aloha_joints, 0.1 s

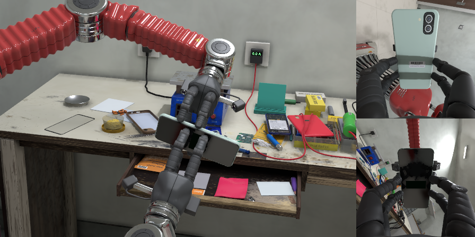R joints 46 -12 -29 74 -68 45 111, 586 232 256, 13 91 40, 23 -42 88, 57, tips 18 -37 147, 18 36 147, -18 36 147, -18 -36 147. L joints -48 129 41 73 3 82 -87, 573 262 277, -12 -90 -41, 23 -43 88, 70, tips 18 42 146, 18 -45 146, -18 -44 146, -18 42 146. Torso joints 281. Camera 746 -741 712, -17 91 -37, 98 20 3
[-0.841, 2.253, 0.718, 1.274, 0.058, 1.425, -1.512, 0.56, 0.018, 0.042, 0.146, 0.018, -0.045, 0.146, -0.018, -0.044, 0.146, -0.018, 0.042, 0.146, 0.800, -0.212, -0.511, 1.284, -1.179, 0.783, 1.945, 0.45, 0.018, -0.037, 0.147, 0.018, 0.036, 0.147, -0.018, 0.036, 0.147, -0.018, -0.036, 0.147, 0.281]

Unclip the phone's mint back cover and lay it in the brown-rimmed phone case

[-0.840, 2.252, 0.718, 1.275, 0.058, 1.424, -1.513, 0.44, 0.018, 0.003, 0.134, 0.018, 0.011, 0.126, -0.018, 0.013, 0.124, -0.018, -0.015, 0.122, 0.809, -0.222, -0.516, 1.274, -1.182, 0.776, 1.944, 0.45, 0.018, -0.037, 0.147, 0.018, 0.037, 0.147, -0.018, 0.037, 0.147, -0.018, -0.037, 0.147, 0.281]
